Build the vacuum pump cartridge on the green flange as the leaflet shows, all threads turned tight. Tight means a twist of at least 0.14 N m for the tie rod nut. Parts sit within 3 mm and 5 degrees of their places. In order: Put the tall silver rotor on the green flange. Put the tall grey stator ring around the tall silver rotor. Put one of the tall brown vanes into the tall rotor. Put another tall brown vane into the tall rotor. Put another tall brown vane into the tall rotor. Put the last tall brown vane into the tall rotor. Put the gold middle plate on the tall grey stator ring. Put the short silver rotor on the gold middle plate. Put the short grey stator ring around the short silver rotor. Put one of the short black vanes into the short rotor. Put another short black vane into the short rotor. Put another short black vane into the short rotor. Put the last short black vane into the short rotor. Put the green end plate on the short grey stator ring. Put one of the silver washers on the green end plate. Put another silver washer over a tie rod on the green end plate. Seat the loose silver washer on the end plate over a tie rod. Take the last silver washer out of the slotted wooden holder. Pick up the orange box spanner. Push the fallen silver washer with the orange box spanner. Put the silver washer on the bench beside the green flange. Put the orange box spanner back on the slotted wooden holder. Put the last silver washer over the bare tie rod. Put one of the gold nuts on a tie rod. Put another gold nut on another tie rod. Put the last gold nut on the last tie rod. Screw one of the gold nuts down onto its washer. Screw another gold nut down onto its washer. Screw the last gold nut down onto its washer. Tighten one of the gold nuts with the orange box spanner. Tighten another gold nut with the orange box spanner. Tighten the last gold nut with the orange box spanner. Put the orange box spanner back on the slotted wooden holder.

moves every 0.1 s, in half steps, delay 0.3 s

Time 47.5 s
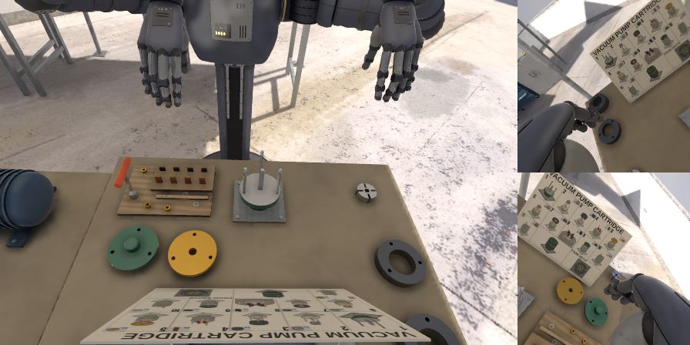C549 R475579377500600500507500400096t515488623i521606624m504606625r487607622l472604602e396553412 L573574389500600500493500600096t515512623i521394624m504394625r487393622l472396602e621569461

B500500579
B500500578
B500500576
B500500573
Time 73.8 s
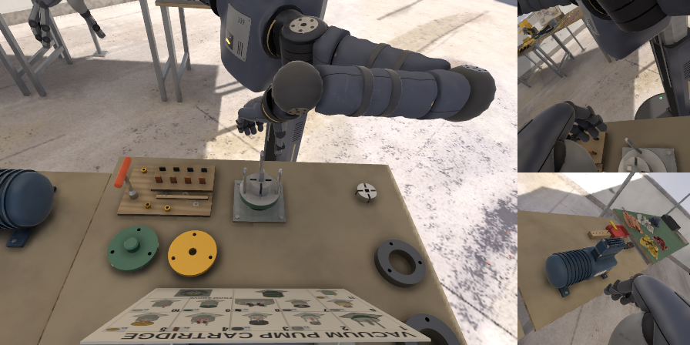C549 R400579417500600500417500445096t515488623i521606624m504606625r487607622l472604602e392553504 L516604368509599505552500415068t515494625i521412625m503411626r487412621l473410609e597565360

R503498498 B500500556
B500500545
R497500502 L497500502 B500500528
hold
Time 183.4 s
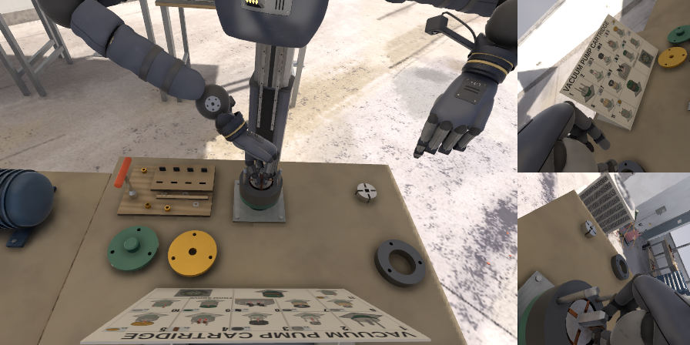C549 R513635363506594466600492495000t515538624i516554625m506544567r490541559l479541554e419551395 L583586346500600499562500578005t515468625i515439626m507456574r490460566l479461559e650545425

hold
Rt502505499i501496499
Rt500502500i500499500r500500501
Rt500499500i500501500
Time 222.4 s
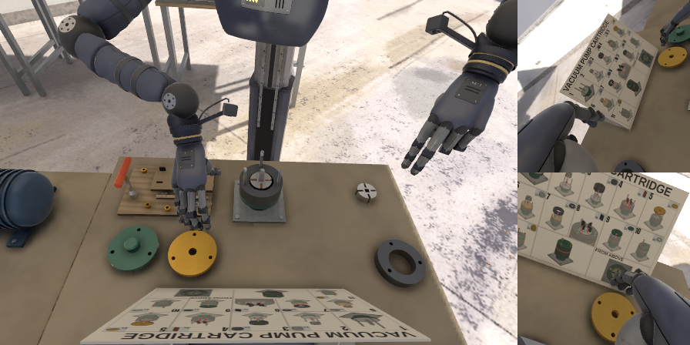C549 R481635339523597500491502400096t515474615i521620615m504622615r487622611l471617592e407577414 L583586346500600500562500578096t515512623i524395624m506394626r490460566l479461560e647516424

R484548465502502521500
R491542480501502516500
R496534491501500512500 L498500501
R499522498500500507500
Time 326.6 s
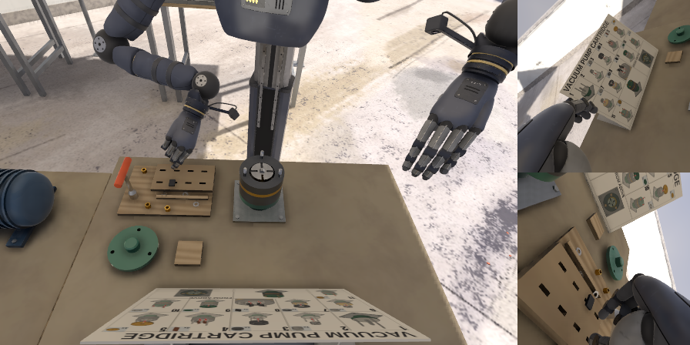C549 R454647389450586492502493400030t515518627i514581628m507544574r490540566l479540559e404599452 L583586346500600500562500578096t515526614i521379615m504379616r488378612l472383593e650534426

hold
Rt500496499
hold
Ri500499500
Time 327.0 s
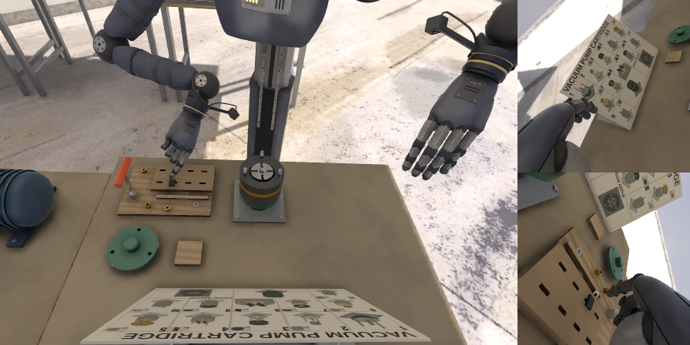C549 R454647389450586492502493400072t515488623i516607623m507544574r490540566l479540559e404599452 L583586346500600500562500578096t515526614i521379615m504379616r488378612l472383593e650534426

Ri500499501
hold
R500500500502498499500t500513501i499485502
R499500498501492497500t500517500i499482499
R498498497501486494500t500515497i500485496
R498498497502482492500t500511492i501488486
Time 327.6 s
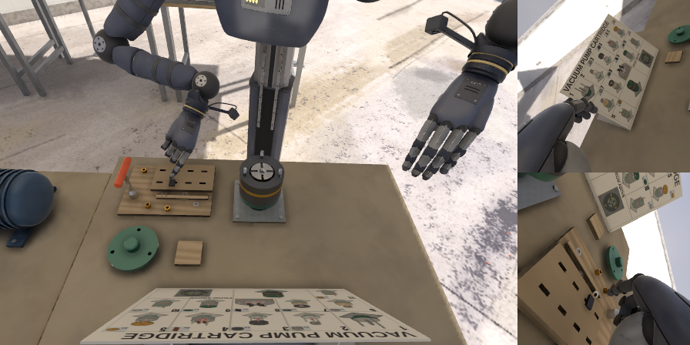C549 R454647389450586493503493400071t515488623i515605624m507544574r490540566l479540559e404599452 L583586346500600500562500578096t515526614i521379615m504379616r488378612l472383593e650534426

R498498497502478492500t500512484i501489485
R497498495503476491500t501510486i501490488
R497498492505472489500t501511491i501490496
R496498491504468488500t501510497i501494499e461450507
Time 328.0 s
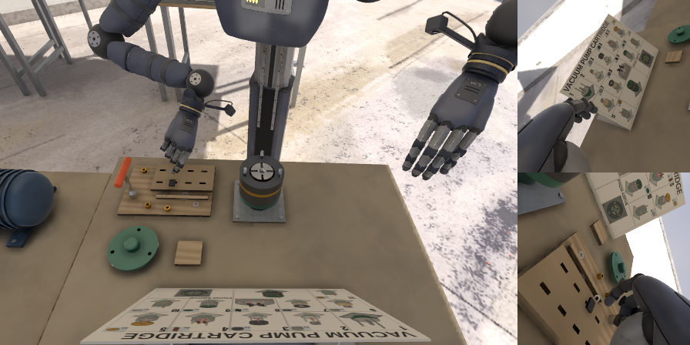C549 R454647388455589488514494401039t515509618i516581615m507544574r490540566l479540559e398594454 L583586346500600500562500578096t515526614i521379615m504379616r488378612l472383593e650534426

R496498493505468487500t501505499i501495500
R494498492507466486500t500502500i500497500
R496498491508466487500
R496498491509466489500t500501500
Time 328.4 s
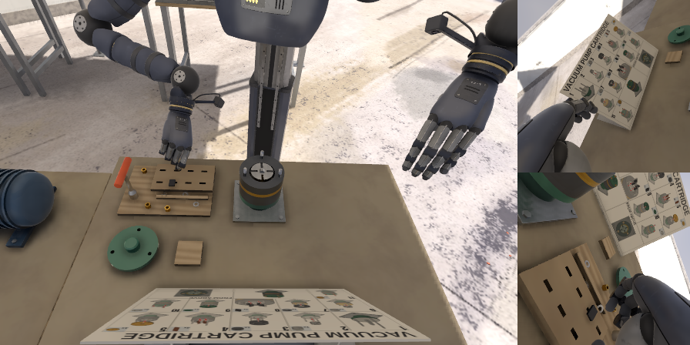C549 R453647386466592482535495406020t517522607i517571608m507544574r490540566l479540559e390584455 L583586346500600500562500578096t515526614i521379615m504379616r488378612l472383593e650534426

R496498491509466489500t500500499
R495498489509466489500t500502499i501496499m500500498r500500499l500500499
R496498491512464489500t500500499i500499500m499500500r501500500l500499500
R498498489512464489500t500503500i500497499m500500499r500500499l500500499
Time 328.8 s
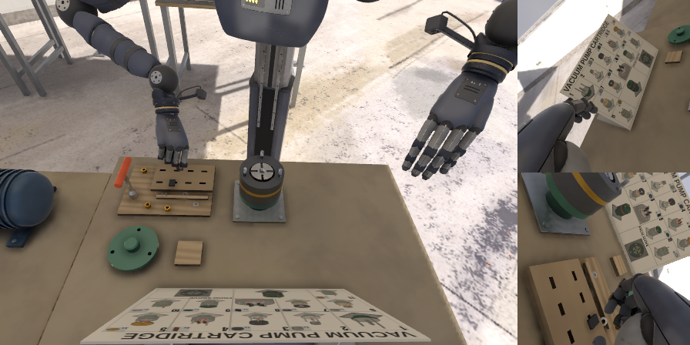C549 R453647384479596481557497418017t517524607i517568608m507544574r490540566l479540559e385574455 L583586346500600500562500578096t515526614i521379615m504379616r488378612l472383593e650534426

R497498488512466489500i499502500m500500501r500500501l500500501
R498498489513466491500i500502500
R498498489513466494500e501450441
R497498488514468495500e505466451
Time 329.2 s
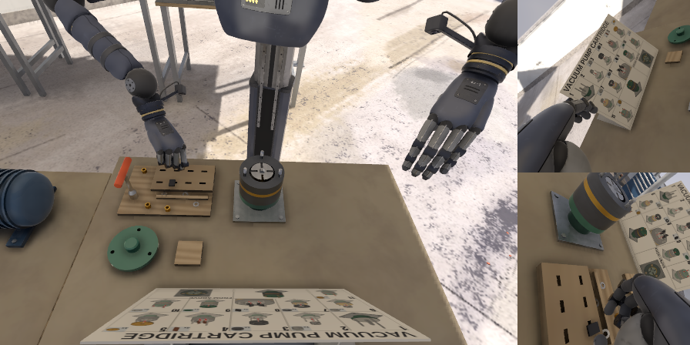C549 R453646382492599486579498439014t517526606i517566607m506543574r490540565l478539559e382565449 L583586346500600500562500578096t515526614i521379615m504379616r488378612l472383593e650534426

R497498488514468495500e510492464
R502500492514464495500t500499500e511508473
R502498492514464495500
R502500492515464497500
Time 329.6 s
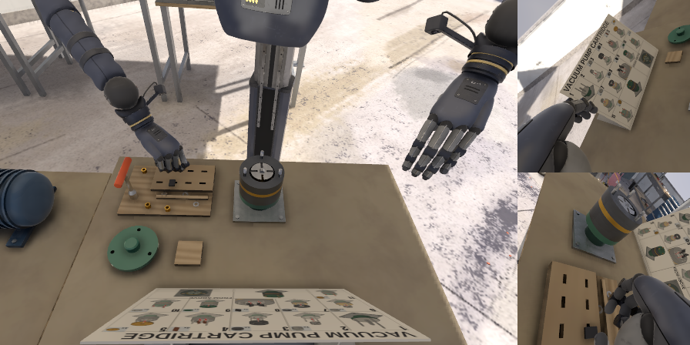C549 R452646379498600495592499460014t517527606i517568608m506543574r490540566l478539560e383558439 L583586346500600500562500578096t515526614i521379615m504379616r488378612l472383593e650534426

R500500490513466498500
R502502492514468500500
R500506493513472501500
R500512493510478500500
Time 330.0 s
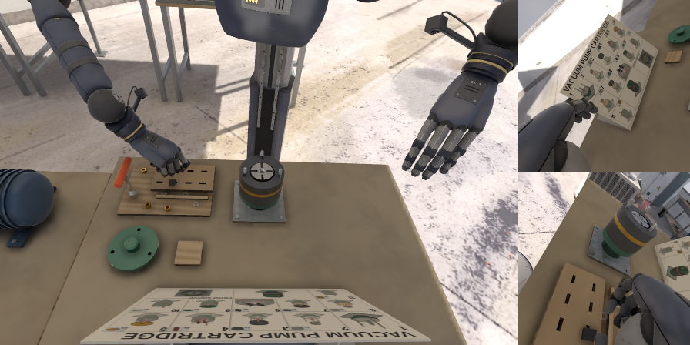C549 R452646378501600504598500483015t517526606i517568608m506543574r490540566l478539560e387561432 L583586346500600500562500578096t515526614i521379615m504379616r488378612l472383593e650534426

R498518494506486501500
R499524496503492501500
R501526497502494499500
R501524497
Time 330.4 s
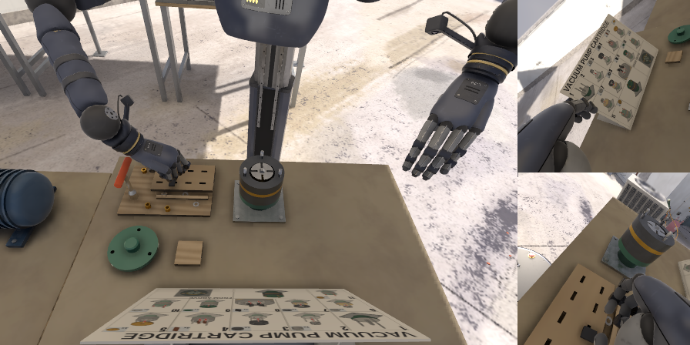C549 R452649376499599513600501503015t517526606i517568608m506543574r490540566l478539560e392564425 L583586346500600500562500578096t515526614i521379615m504379616r488378612l472383593e650534426

R499520498e507504493
hold
R500502500
hold
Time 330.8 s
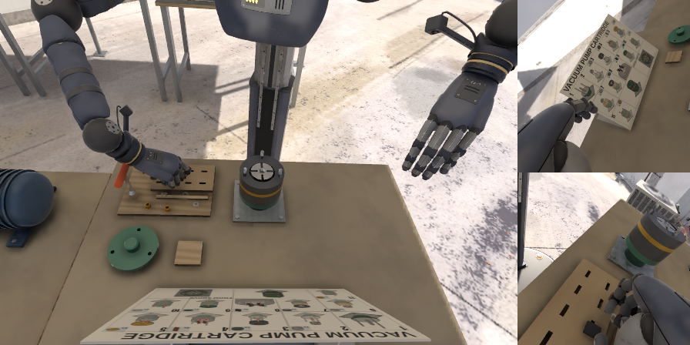C549 R452653376499599514600500505015t517526606i517568608m506543574r490540566l478539560e394567423 L583586346500600500562500578096t515526614i521379615m504379616r488378612l472383593e650534426

hold
hold
R498510501496500498500
R496520501495498496500
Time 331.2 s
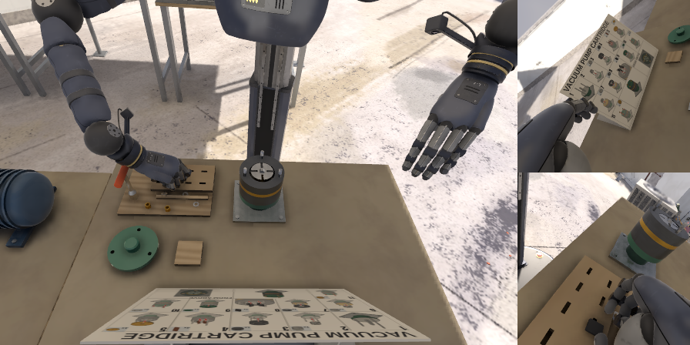C549 R452654376499599513600500505015t517526606i517568608m506543574r490540566l478539560e394567423 L583586346500600500562500578096t515526614i521379615m504379616r488378612l472383593e650533426

R497520499495498496500
R500516500
R500514500
R500510500
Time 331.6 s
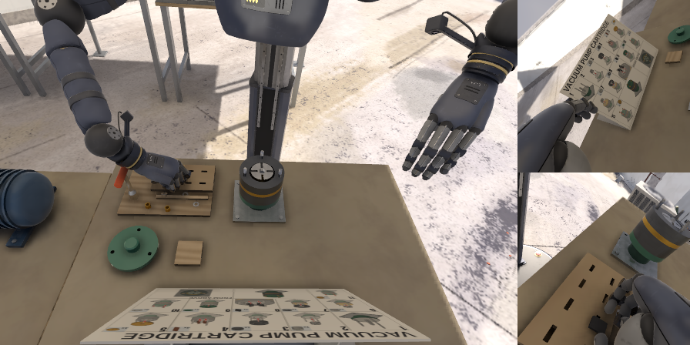C549 R452658376501599510600498506015t517526606i517568608m506543574r490540566l478539560e395569424 L583586346500600500562500578096t515526614i521379615m504379616r488378612l472383593e650533426

hold
hold
hold
R500502500t501504500i501495500
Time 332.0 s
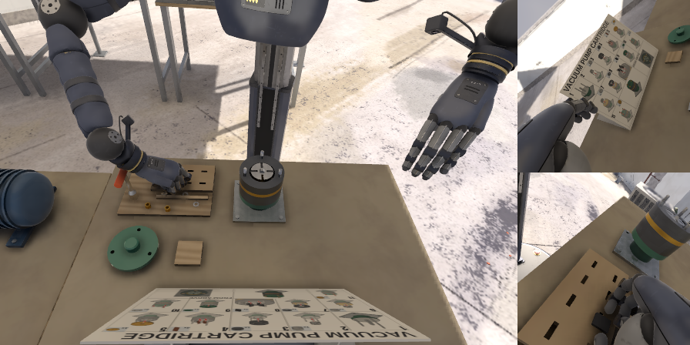C549 R452659376501599510600498506015t517526606i517568608m506543574r490540566l478539560e395570424 L583586346500600500562500578096t515526614i521379615m504379616r488378612l472383593e650533426

hold
Ri500495500
Rt500503501i500495500
Ri500495500
Rt500502500i501495500
Rt500503500i501495500
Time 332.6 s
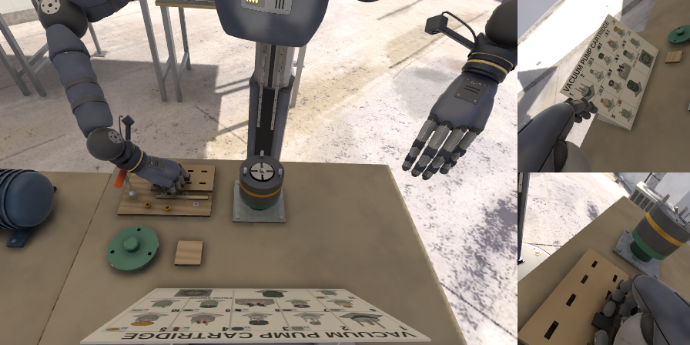C549 R452659376501599510600498506008t518530606i518562608m506543574r490540566l478539560e395570424 L583586346500600500562500578096t515526614i521379615m504379616r488378612l472383593e650533426

Rt500500499i500499500
Rt500502499i500498498m500500498r500500498l501500498
Rt500503499i500498498m500500497r500500497
Rt501504499i501496498m500500497r500500497l501500497
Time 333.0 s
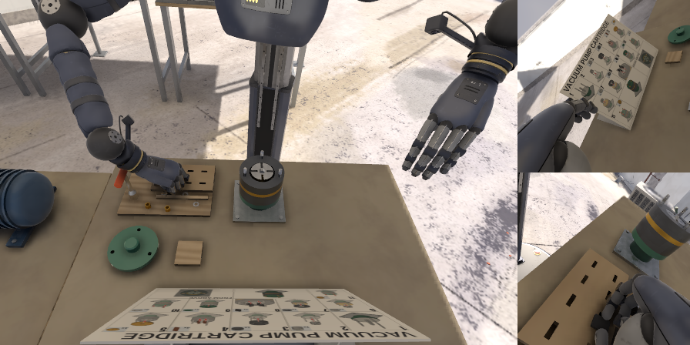C549 R452659376501599510600498506005t518531606i519558608m506543574r490540566l478539560e395570424 L583586346500600500562500578096t515526614i521379615m504379616r488378612l472383593e650533426

Rt500503499m500500497r500500497
Rm500500497r500500497l500500498
Rm500500497r500500497l500500498
hold
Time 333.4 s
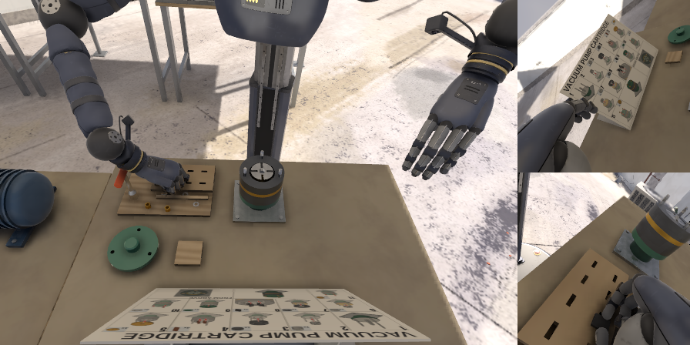C549 R452659376501599510600498506004t518532606i519559608m506544571r490540563l479539557e395570424 L583586346500600500562500578096t515526614i521379615m504379616r488378612l472383593e650533426

Rm500500497r500501497l500501498
hold
Li500501500m500501500
Rm500501498r500501499l500501498 Lt500498502i498504503m500517503r499509503l499500500
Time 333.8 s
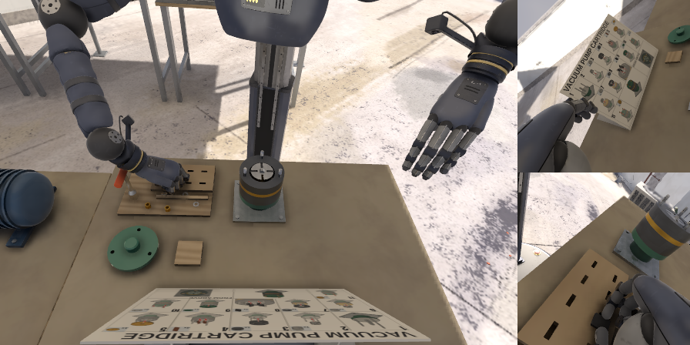C549 R452659376501599510600498506004t518533606i519559608m507544567r490540560l479540554e395570424 L583586346500600500562500578096t515526614i521379615m504379616r488378612l472383593e650533426

Lt503493505i497509506m501554494r499543504l501520512
Lt497488508i495513508m502568473r501574480l504558508
Lt500488507i496511506m502553460r503566455l507573479
Lt502492504r502533455l506552453
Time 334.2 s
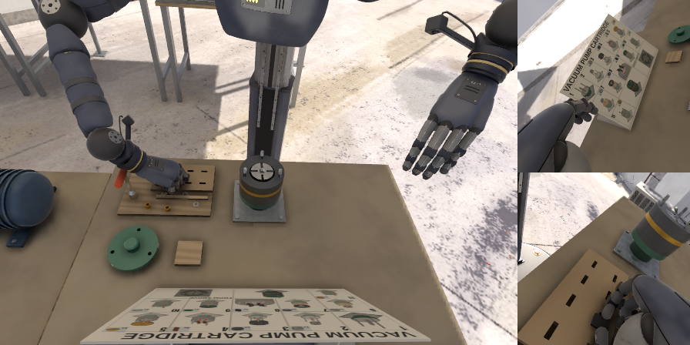C549 R452659376501599510600498506004t518533606i519559608m507545565r490542558l478541552e395570424 L583586346500600500562500578096t515524616i519383618m504403619r487394617l472389597e650533426

Lt501496501r501508477l502517460
Lm500502493r501501491l500501482
Lt499500500m500501495l500500496
Lt500491502i500508502r500500496l501500498
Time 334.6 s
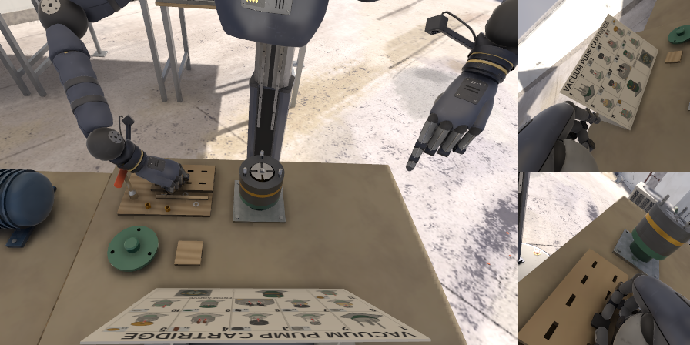C549 R452659376501599510600498506004t518533606i519559608m507545564r490542558l478541552e395570424 L583586346500600500562500578073t516512623i515394624m506456579r490459570l479461563e650533426

R500500500 Lt500487502i500512502
R500498500 Lt500490501i500514501r500500499
R498496501 Lt500490500i500512500
R498492501 Lt500491500i500511500
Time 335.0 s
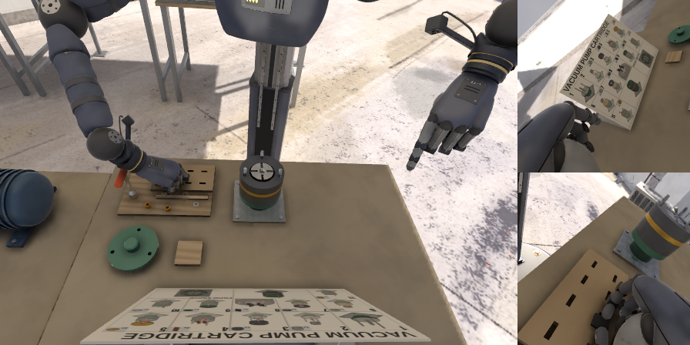C549 R452659376501599510600498506004t518533606i519559608m507545564r490542558l478541552e395570424 L583586346500600500562500578060t515504625i515402625m506457575r490459566l479461560e650533426

R500488500 Lt500490500i500512500
R502486499 Lt500490500i500512500
R502484499 Lt500491500i500512500
R500482500503502501500 L489502505498502501500t500491500i500512500
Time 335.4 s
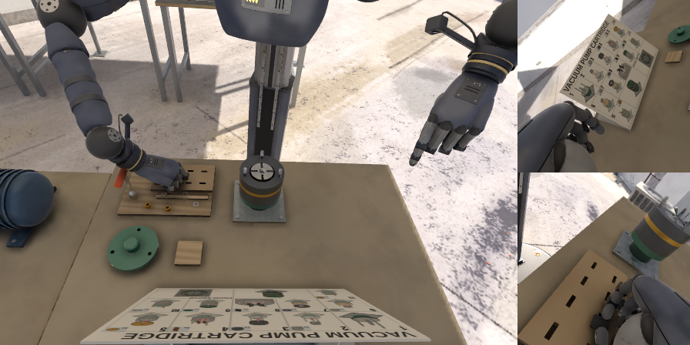C549 R452658376501599510600498506004t518533607i519559608m507545564r490542558l478541552e395569424 L583586346500600500562500578040t515492625i515418626m506457574r490459566l479461560e650533426

R500480500504506499500 L471508515496506501500t500491500i500512500
R500480500507512500500 L454514524490510500500t500490500i500506500
R499480498513520501500 L438518533486512500500t500489500i500504500
R500480500519528499500e494486499 L424524534482514502500t500497499i500506499m500500499
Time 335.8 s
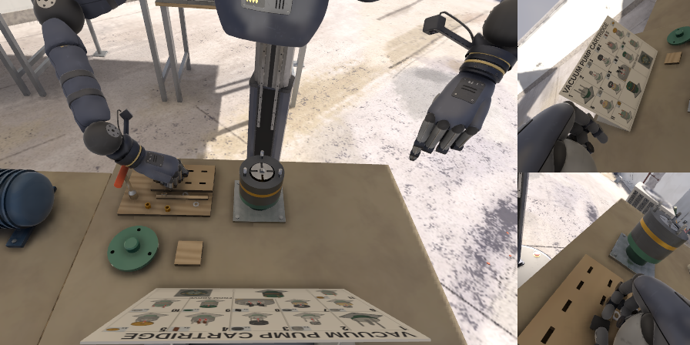C549 R452654376501599512600498504004t518533607i519559608m507545564r490542558l478541552e394568425 L580586347500600498564502577021t515481625i515432626m506457574r490459566l479461560e650534425

R503476501522536497500 L412528531481516503500t500497500i500502500m500499500
R504474499524540496500 L406528518479518505500t500497499i500502499
R507474500526542492500 L403528500477520506500t501493499i501504499m500500498r500500498l500499498
R507476503527544489500 L398530492476520507500t500498500i500499500m500501500r500501500l499500500
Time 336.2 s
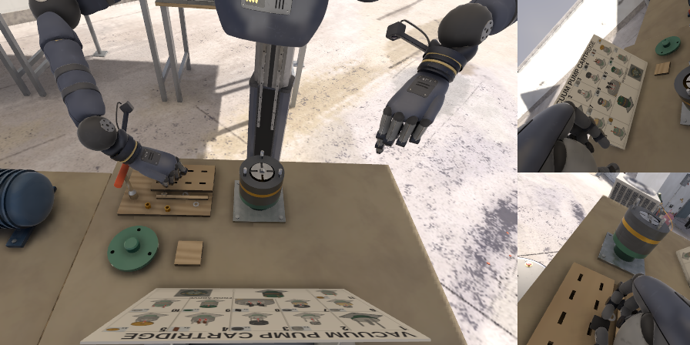C549 R452649376505597524599499483004t518533607i519559608m507545564r490542558l478541552e392565425 L564591353498599485571512569011t515473624i515439625m506457574r490459566l479461560e649536421

R508478504527544489500 L390532498477520509500m500500501r500500501l500500501e459564414
R509480506525542488500 L381530510478520510500r500500501
R510480508523542484500e485494527 L374528525478520510500
R510480510522544483500e482494534 L372530546478518510500
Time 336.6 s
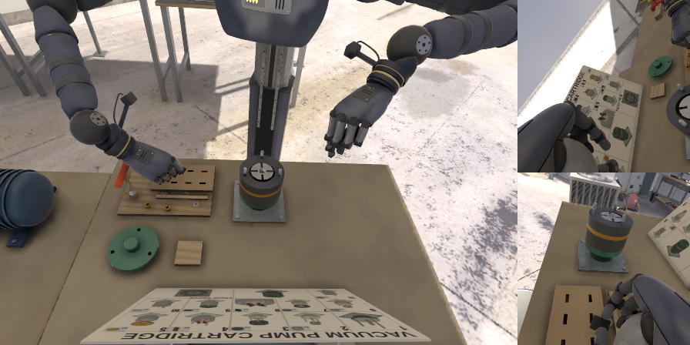C549 R455642377525588540586499448004t518533607i519559608m507545564r490542558l478541552e389564429 L538599353488594468581528552008t515470624i516438625m506456574r490460566l479461560e642549404

R513480513519544482500e482500541 L374530567479518512500
R515482514517544479500e483502546 L384530586479520512500
R516482516516544477500 L400530599478520515500
R516482516515544475500 L420530607480520516500
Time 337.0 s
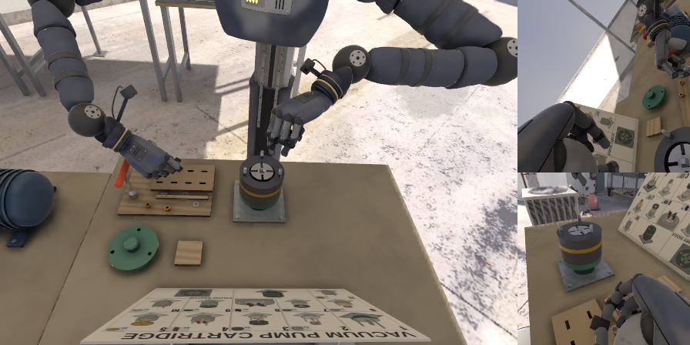C549 R458638379546578541567500426004t518533607i519559608m507545564r490542558l478541552e386563436 L513605362477588458584540537008t515470625i516437625m506456575r490460566l479461560e625571389

R517484518512544475500e491522564 L440530608481518515500
R516488516509542474500e497534570 L445528590483518514500
R512496514508540476500e503540568 L436526563486518515500
R507504510506536477500e509542564 L434522538487514513500
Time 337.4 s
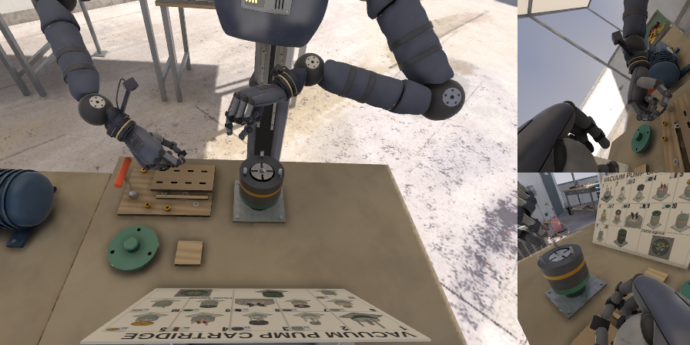C549 R463634382574561527535499406004t518533607i519559608m507545564r490542558l478541552e383565448 L492612387459576450582554516008t515470625i516437625m506456575r490460566l479461560e611593394

R503510505504530481500e515542558 L444520524491512511500
R502512503502524484500e517538546 L459520511495508506500
R503512505502518489500e515532536 L471524493
R502508503501512494500 L477528480
